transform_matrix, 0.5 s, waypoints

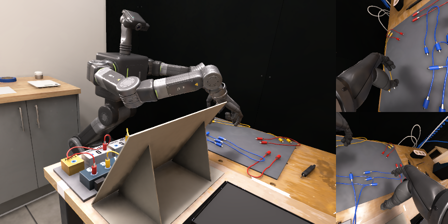R 662 -140 1006, -11 14 -98, 79 61 0, 96, tips 15 -12 123, 24 101 126, 6 101 126, -10 40 66, -21 39 60. L 561 93 981, -6 19 -98, -95 -30 0, 34, tips 15 -22 125, 24 -71 126, 6 -71 125, -10 -40 66, -22 -39 60. Base. Camera 812 -956 1292, -43 85 -32, 88 47 8
right matrix: -0.603 0.789 -0.113 0.662 0.777 0.614 0.139 -0.140 0.179 -0.004 -0.984 1.006; gripper: 0.096; thumb: 0.015 -0.012 0.123; index: 0.024 0.101 0.126; middle: 0.006 0.101 0.126; ring: -0.010 0.040 0.066; little: -0.021 0.039 0.060
left matrix: 0.298 -0.952 -0.064 0.561 -0.933 -0.305 0.194 0.093 -0.204 0.002 -0.979 0.981; gripper: 0.034; thumb: 0.015 -0.022 0.125; index: 0.024 -0.071 0.126; middle: 0.006 -0.071 0.125; ring: -0.010 -0.040 0.066; little: -0.022 -0.039 0.060
base: 0.000 0.000 0.000

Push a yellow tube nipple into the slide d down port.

right matrix: -0.555 0.825 -0.102 0.634 0.810 0.564 0.157 -0.158 0.187 0.005 -0.982 1.016; gripper: 0.080; thumb: 0.015 0.004 0.125; index: 0.024 0.093 0.126; middle: 0.006 0.096 0.126
left matrix: 0.298 -0.952 -0.064 0.561 -0.933 -0.305 0.194 0.094 -0.204 0.002 -0.979 0.981; index: 0.023 -0.071 0.126; ring: -0.010 -0.040 0.065; little: -0.021 -0.039 0.059
